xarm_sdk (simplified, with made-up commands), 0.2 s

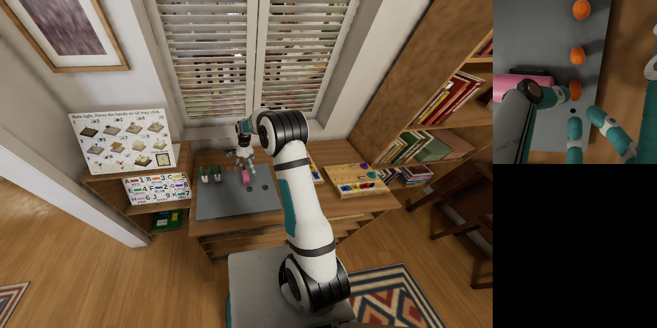R 678 111 85, 0 0 -100, 65 -76 0, 27, tips 0 -21 146, 111 -36 131, 13 17 147, -13 17 146, -113 -37 129. Base. Head -8 48. Camera 36 201 809, 65 -11 -75, -14 -99 2
arm.set_servo_cartesian([678.1, 111.1, 84.9, 179.9, 0.2, 40.5])
arm.set_gripper_position(143)
arm.move_thumb(0.0, -21.5, 146.4)
arm.move_index(111.4, -36.2, 130.6)
arm.move_middle(12.8, 17.0, 146.5)
arm.move_ring(-12.6, 17.1, 146.5)
arm.move_little(-113.1, -36.9, 128.9)
base.move(0.0, 0.0, 0.0)
head.move(-8.1, 48.0)

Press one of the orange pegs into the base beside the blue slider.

arm.set_servo_cartesian([677.2, 111.6, 81.2, 179.9, 0.0, 40.5])
arm.move_thumb(0.0, -22.2, 145.8)
arm.move_index(113.2, -37.2, 128.7)
arm.move_middle(13.0, 17.7, 146.8)
arm.move_ring(-12.5, 17.6, 146.1)
arm.move_little(-113.6, -37.1, 128.4)
base.move(-0.1, -0.1, 0.0)
